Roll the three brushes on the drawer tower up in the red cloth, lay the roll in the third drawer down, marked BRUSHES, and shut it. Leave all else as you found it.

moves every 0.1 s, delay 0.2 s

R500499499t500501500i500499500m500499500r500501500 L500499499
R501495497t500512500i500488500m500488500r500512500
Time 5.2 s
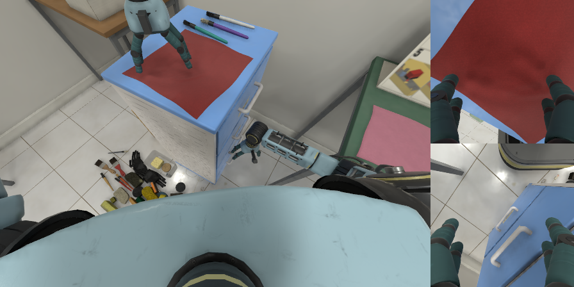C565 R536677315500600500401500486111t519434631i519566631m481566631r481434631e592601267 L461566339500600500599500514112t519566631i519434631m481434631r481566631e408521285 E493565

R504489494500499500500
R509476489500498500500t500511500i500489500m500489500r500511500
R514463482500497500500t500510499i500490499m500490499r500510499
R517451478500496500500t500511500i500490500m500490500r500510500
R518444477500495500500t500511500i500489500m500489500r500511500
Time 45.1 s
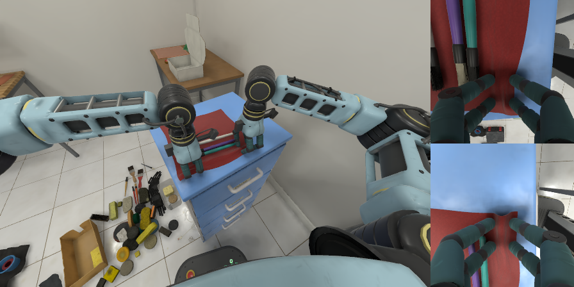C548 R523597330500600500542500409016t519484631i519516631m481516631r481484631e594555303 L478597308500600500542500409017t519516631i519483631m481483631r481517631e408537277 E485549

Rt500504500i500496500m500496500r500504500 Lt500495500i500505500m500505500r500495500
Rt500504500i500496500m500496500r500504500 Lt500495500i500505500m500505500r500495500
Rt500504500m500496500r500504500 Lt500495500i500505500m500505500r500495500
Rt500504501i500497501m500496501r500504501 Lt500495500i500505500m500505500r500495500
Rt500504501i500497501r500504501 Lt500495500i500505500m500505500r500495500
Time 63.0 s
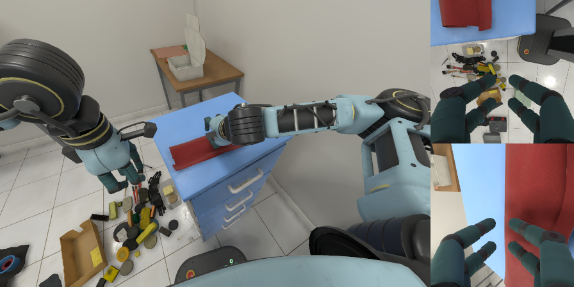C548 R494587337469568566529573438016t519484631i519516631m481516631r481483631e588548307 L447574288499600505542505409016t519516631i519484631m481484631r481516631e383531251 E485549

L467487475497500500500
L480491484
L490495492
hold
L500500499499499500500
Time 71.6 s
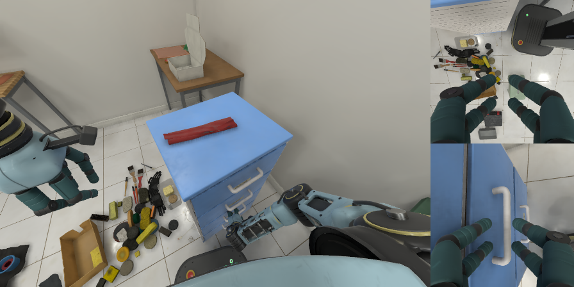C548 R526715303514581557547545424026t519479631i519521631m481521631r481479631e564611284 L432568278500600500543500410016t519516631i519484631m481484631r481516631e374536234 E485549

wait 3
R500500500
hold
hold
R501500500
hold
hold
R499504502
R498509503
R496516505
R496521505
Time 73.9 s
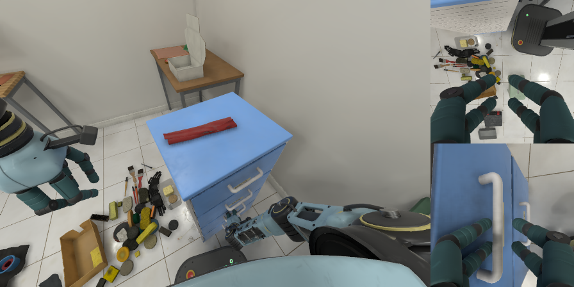C548 R525728305512580558548547425026t519479631i519521631m481521631r481480631e553616277 L432568278500600500543500410016t519516631i519484631m481484631r481516631e374536234 E485549

Rt500505500i500496500m500495500r500503500
Rr500504500
Rt500499500i500496500
Ri500496500m500495500r500504500
Ri500496500m500496500r500499500
Ri500496500m500496500
Rt500501500i500496500m500495500
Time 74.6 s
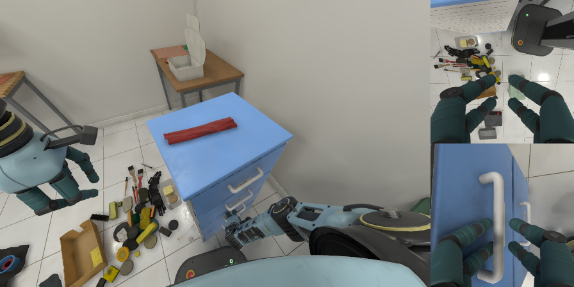C548 R525728305512581558548546425021t519479631i519516631m481515631r481486631e553616277 L432568278500600500543500410016t519516631i519484631m481484631r481516631e374536234 E485549

Rt500501500i500496500
Ri500496500m500495500
Ri500496500m500495500
Ri500496500m500495500
Ri500496500m500495500
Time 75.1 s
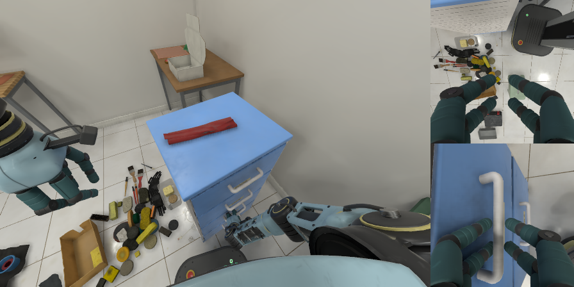C548 R525728305513581558548546425015t519479631i519511631m481509631r481485631e553616277 L432568278500600500543500410016t519516631i519484631m481484631r481516631e374536234 E485549

Ri500501500m500499500r500499500
Rt500508497i500490495m500490495r500511496
Rt500516494i500479488m500480487r500522489
Rt500521491i500472482m500473481r500530483
R501500500t500518492m500476483
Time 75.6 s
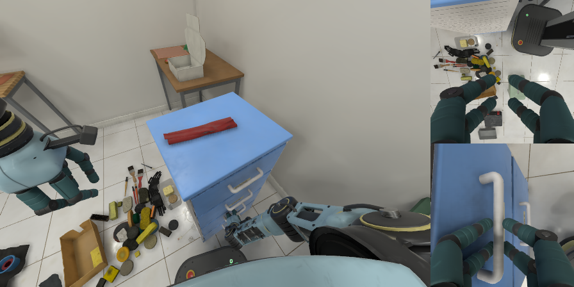C548 R525728305513581558548546425009t519482630i519507630m481503630r481487630e553616277 L432568278500600500543500410016t519516631i519484631m481484631r481516631e374536234 E485549

R502500498r500526485
R505499493
R508499487m500477484
R514499478
R519500471
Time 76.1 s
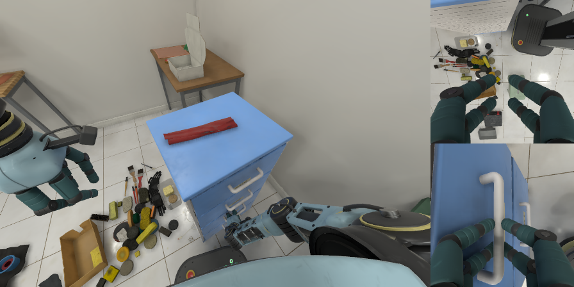C548 R525728305513580558548546425006t519484629i519506629m481501629r481489630e553616276 L432568278500600500543500410016t519516631i519484631m481484631r481516631e374536234 E485549

R523500464
R526500460
R527499458e517501492
R528499457e516501491
R528500456e515502489
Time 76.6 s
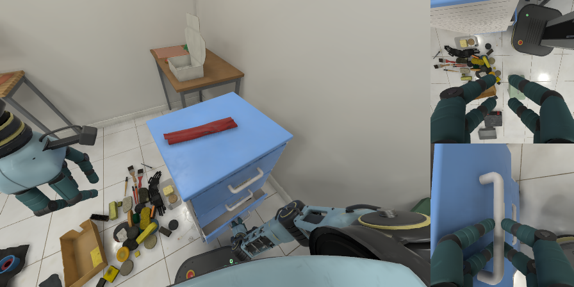C548 R533728293514580558548546425006t519484629i519506629m481501629r481489630e559617274 L432568278500600500543500410016t519516631i519484631m481484631r481516631e374536234 E485549

R529499455
R528499457
R528499458t500517493m500478485r500527484
R524499463
R519499471
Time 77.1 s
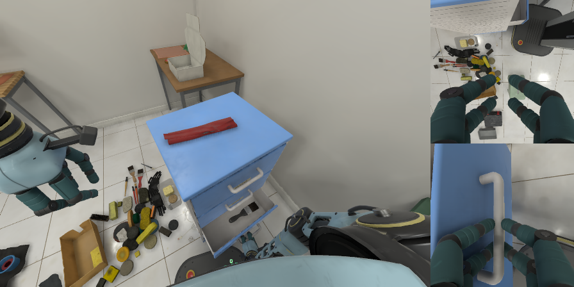C548 R543728276514580558548546425006t519484629i519506629m481501629r481489630e565618269 L432568278500600500543500410016t519516631i519484631m481484631r481516631e374536234 E485549

R514499480
R509499488
hold
hold
hold
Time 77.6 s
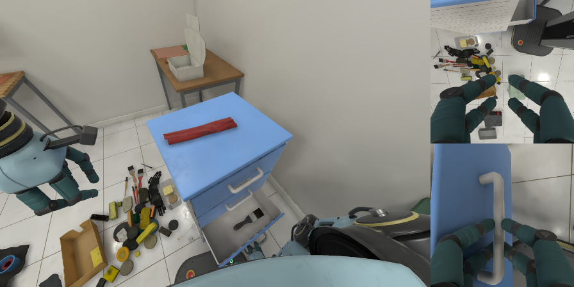C548 R549728267514580558547546425006t519484629i519506629m481501629r481489630e568618264 L432568278500600500543500410016t519516631i519484631m481484631r481516631e374536234 E485549

hold
Rt500509497i500486493m500488493r500514493
Rt500501500i500501500m500501500r500501500
Rt500498500i500502500m500502500r500498500
Rt500496500i500504500m500504500r500496500
Rt500496500i500504500m500504500
R501500499500500500500r500498499
Rm500502500r500499499
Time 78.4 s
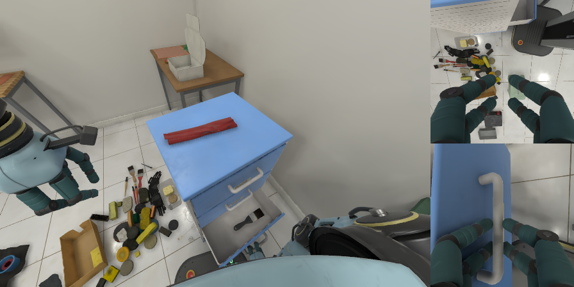C548 R549728267514581557548545425012t519480630i519509630m481504629r481485631e568618264 L432568278500600500543500410016t519516631i519484631m481484631r481516631e374536234 E485549

Rt500502500
R500497499t500505500
R500491499r500500499
R501482498t500504499
R502473497
R504469495
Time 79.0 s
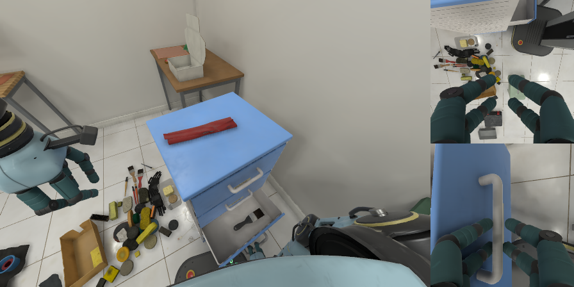C548 R549727267514581557548545425013t519481630i519511630m481507629r481483630e569618265 L432568278500600500543500410016t519516631i519484631m481484631r481516631e374536234 E485549

R504472495m500495498
R504480495t500499501i500507501m500506500r500498501
Rt500497501i500508501m500511501r500497501
R501495498t500497502i500508501m500512502
Rt500497501
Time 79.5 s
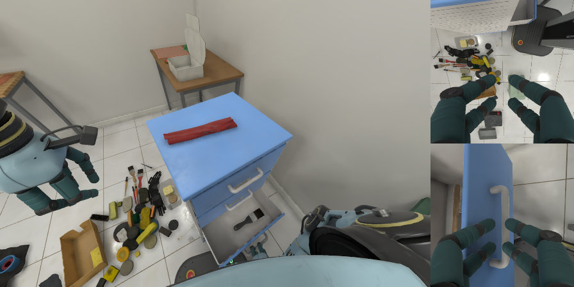C548 R550717265514581557548545424012t519483629i519512630m481508629r481483630e576614270 L432568278500600500543500410016t519516631i519484631m481484631r481516631e374536234 E485549

Rm500505501r500498501
hold
R501499500t500494500i500506500m500507500r500493501
R501492500497499500500t500482500i500518500m500518500r500482500
R501482500493499500500t500478500i500522500m500522500r500478500
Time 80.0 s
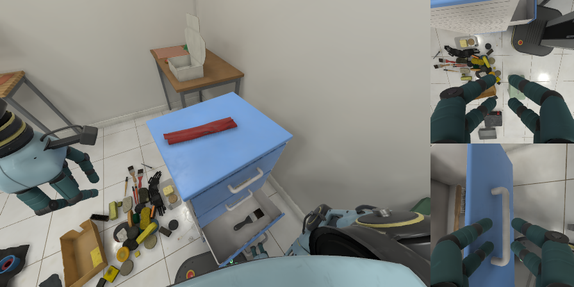C548 R550716265514581557548545425024t519480631i519520631m481520631r481480631e577614270 L432568278500600500543500410016t519516631i519484631m481484631r481516631e374536234 E485549

R502466501486498499500e534473521
R503451506481497499500i500511500e547460524
R505440515480496500500
R507434525482496502500
R510433535485497503500
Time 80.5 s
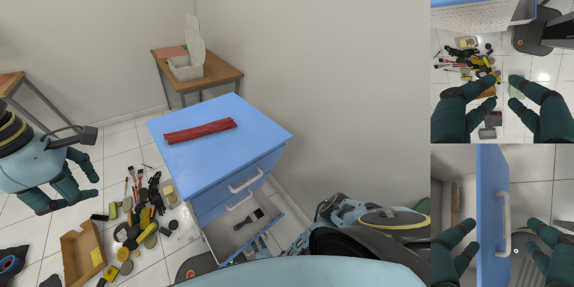C548 R551704265514589544550532419068t519457631i519541631m481541631r481458631e586607276 L432568278500600500543500410016t519516631i519484631m481484631r481516631e374536234 E485549

R511433541487498504500
R512433545488499504500
R512433546489499504500
R512433546489499504500
R512433546489499504500
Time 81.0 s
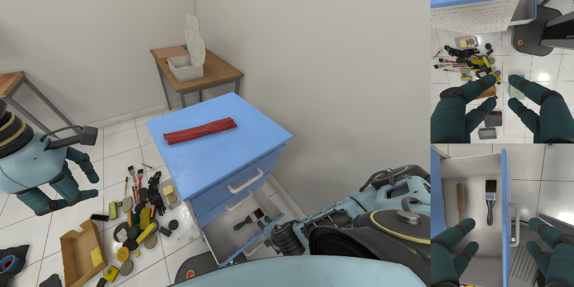C548 R556677280509597524552516416069t519457631i519543631m481542631r481457631e607579281 L432568278500600500543500410016t519516631i519484631m481484631r481516631e374536234 E485549

R512433546489499504500
R512433546490499505500
R512432544490499505500
R511431541491499504500
R510428534492499503500
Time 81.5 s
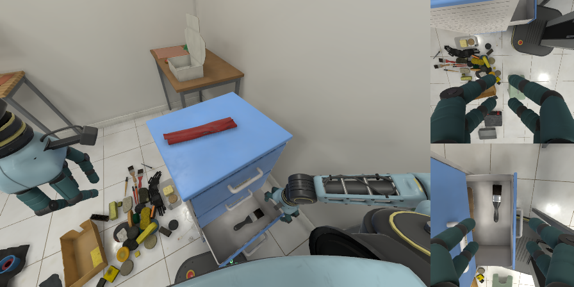C548 R561651298504600509552506415069t519457631i519543631m481543631r481457631e618557268 L432568278500600500543500410016t519516631i519484631m481484631r481516631e374536234 E485549

R509425527495499502500
R508422520e503497488
R505421516
R498424516499500501500
R488429519
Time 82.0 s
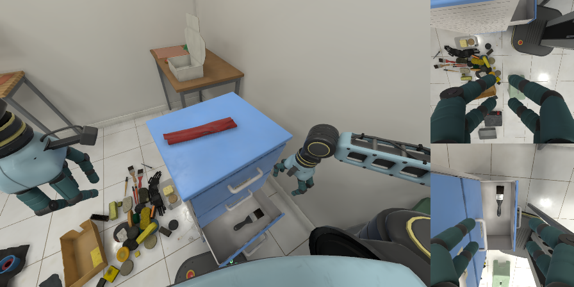C548 R565621311500600501553500415069t519457631i519543631m481543631r481457631e620552260 L432568278500600500543500410016t519516631i519484631m481484631r481516631e374536234 E485549

R475435525
R462441530
R453448532
R446456532500501500500e463490569
R440469530500502500500e456488566
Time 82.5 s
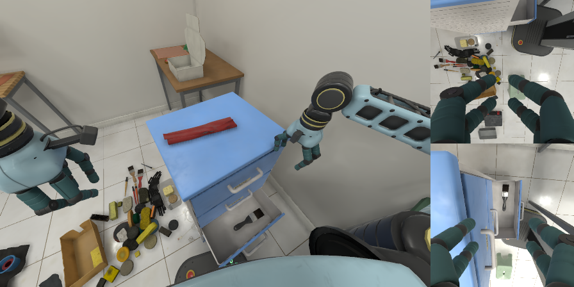C548 R557594321500600500553500415069t519457631i519543631m481543631r481457631e617552271 L432568278500600500543500410016t519516631i519484631m481484631r481516631e373536234 E485549

R435480528500504500500e452488560 Le501497499
R432490526501505500500e447491555
R430496526501505500500e444493549
R429499525501505500500e441494543
R428500525501505501500e436494538
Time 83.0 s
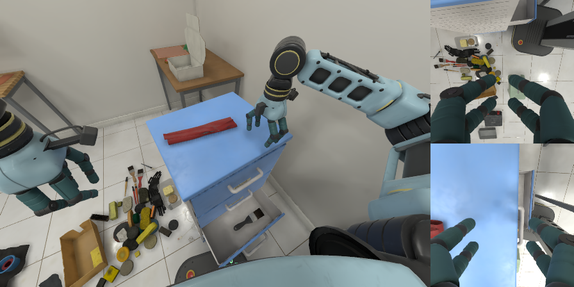C548 R532583333500600499550499413069t519457631i519543631m481543631r481457631e600548297 L432568278500600500543500410016t519516631i519484631m481484631r481516631e374536233 E485549

R428500524501506501500e433494532
R429500524501506501500e433494525
R431500524501506501500e431493519
R435500522501505501500
R447501518501504501500
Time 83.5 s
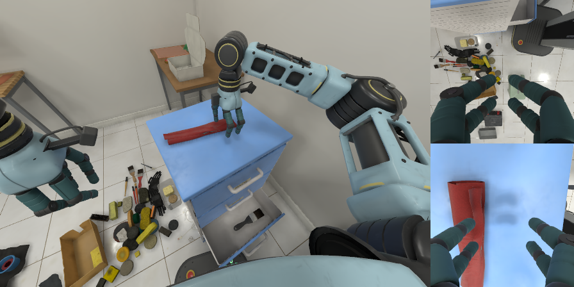C548 R504583343501600499543499410069t519457631i519543631m481543631r481457631e575545313 L432568277500600500543500410016t519516631i519484631m481484631r481516631e374536233 E485549

R462501513
R478500507502502501500
hold
hold
hold
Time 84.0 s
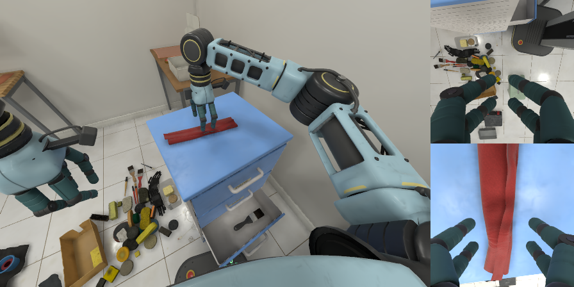C549 R486583350500600499539499408069t519457631i519543631m481543631r481457631e554543316 L432568277500600500543500410016t519516631i519484631m481484631r481516631e374536233 E485549

R501500499500500500500
hold
R501500499
hold
R499502499t500501500i500499500m500499500r500501500
R496505499
R492510499500501500500
R488515499
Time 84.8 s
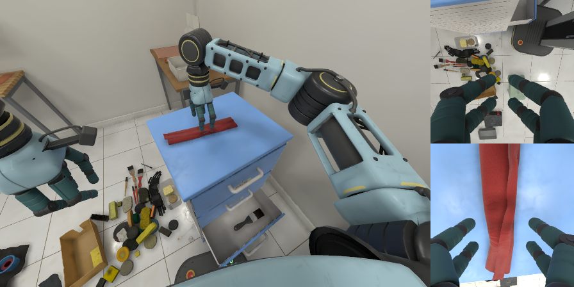C548 R485583350500600500539500408069t519457631i519543631m481543631r481457631e552543316 L432568277500600500543500410016t519516631i519484631m481484631r481516631e374536233 E485549

R487519499
R491520498
R495520498
R499520499
R500518499
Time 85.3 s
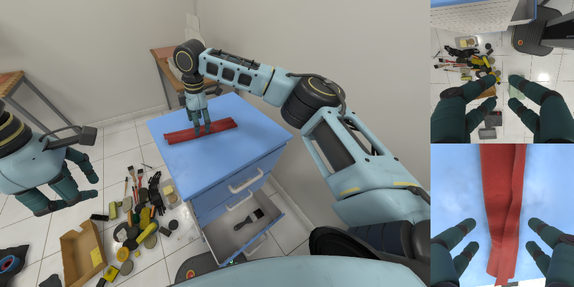C548 R481590350500600500538499408068t519458631i519542631m481542631r481458631e549546316 L432568277500600500543500410016t519516631i519484631m481484631r481516631e374536233 E485549

R501516499
R501511499
hold
hold
hold
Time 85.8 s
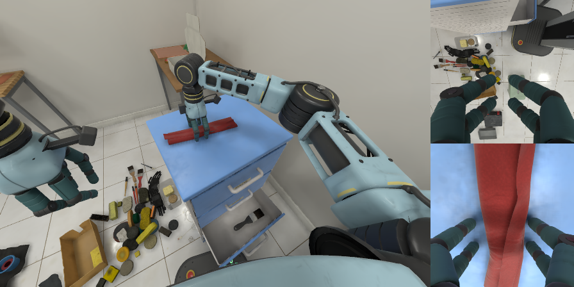C548 R480597350500600500538500408068t519458631i519542631m481542631r481458631e549550317 L432568277500600500543500410016t519516631i519484631m481484631r481516631e374536233 E485549

hold
Rt500505500i500495500m500495500r500505500
hold
Rt500505500
Rt500505500i500495500m500495500r500505500
Rt500505500i500495500m500495500r500505500
Rt500505500i500495500m500495500r500505500
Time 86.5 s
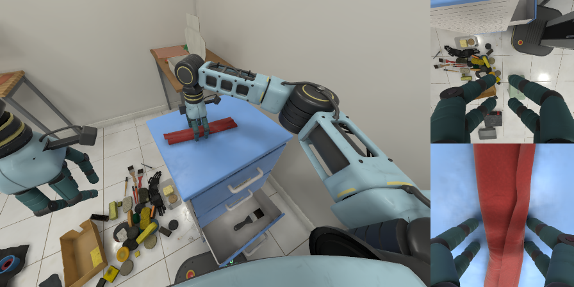C548 R480597350500600500538500408061t519462631i519540631m481539631r481461631e549550317 L432568277500600500543500410016t519516631i519484631m481484631r481516631e374536233 E485549

Rt500505500i500495500m500495500r500505500
Rt500505500i500495500m500495500r500505500
Rt500505500i500495500m500495500r500505500
Rt500505500i500495500m500495500r500500501
Rt500505500i500495500m500495500r500499500
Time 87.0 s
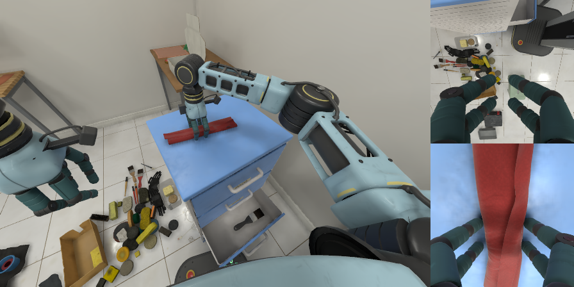C548 R480597350500600500538500408051t519468631i519536631m481535631r481465631e549550317 L432568277500600500543500410016t519516631i519484631m481484631r481516631e374536233 E485549

Rt500505500i500495500m500495500
Rt500505500i500495500m500501500
Rt500505500i500495500m500501500
Ri500495500
Rt500505500i500495500
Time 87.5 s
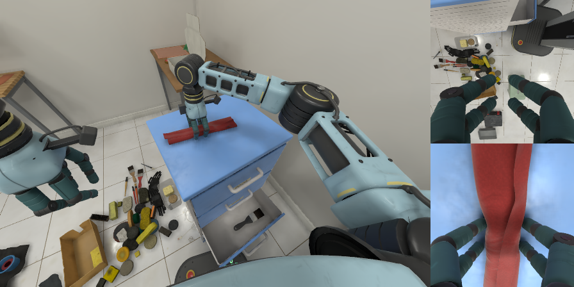C548 R480597350500600500538500408042t519474631i519532631m481532631r481465631e549550317 L432568278500600500543500410016t519516631i519484631m481484631r481516631e374536233 E485549

Ri500498500
Rt500505500i500499500
Rt500505500
hold
Rt500505500i500499500
Rt500505500i500499500
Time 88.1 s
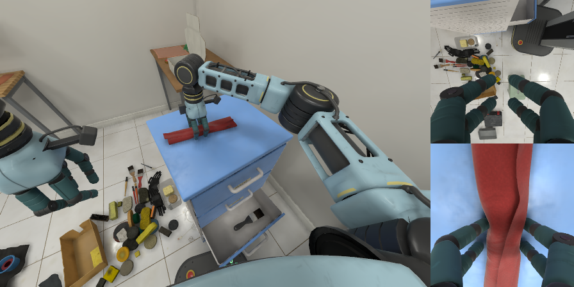C548 R480597350500600500538500408037t519478631i519532631m481532631r481465631e549550317 L432568277500600500543500410016t519516631i519484631m481484631r481516631e374536233 E485549

Rt500506500
hold
Rt500506500i500499500
Rt500507499
Rt500507499i500499500
Rt500507499
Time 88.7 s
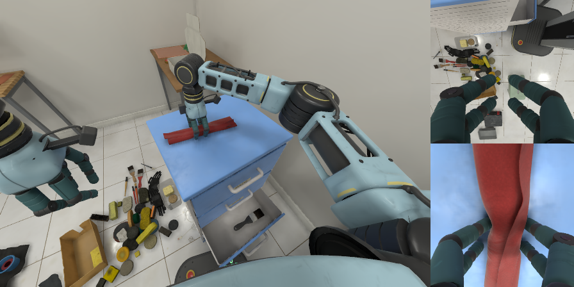C548 R480597350500600501538501408036t519481632i519533632m481533631r481465631e549550317 L432568277500600500543500410016t519516631i519484631m481484631r481516631e374536233 E485549

Rt500507499i500499499
Rt500504499i500495499m500496500r500504500
Rt500510496i500484497m500485497r500514498
Rt500516493i500475494m500476494r500524495
Rt500518492i500472492m500473492r500525493
